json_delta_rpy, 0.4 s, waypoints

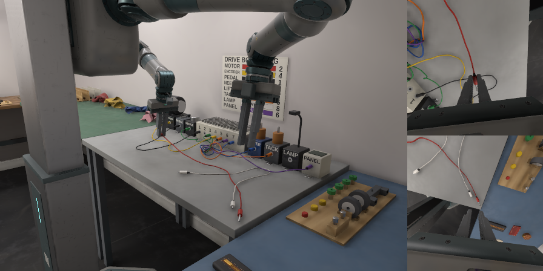R 273 -414 211, -22 -2 -98, 14 -99 -1, 22. L 383 181 88, 5 24 -97, -99 17 -1, 13. Base. Camera -338 -924 460, 64 72 -28, 75 -66 0

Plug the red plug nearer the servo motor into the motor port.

{"left": {"position": {"x": 63.2, "y": 147.5, "z": 6.1}, "rotation": {"roll": 0.4, "pitch": 0.1, "yaw": -30.2}, "grip": 0.00}, "base": {"forward": 0.2, "left": 0.0, "turn_left": 0.0}}
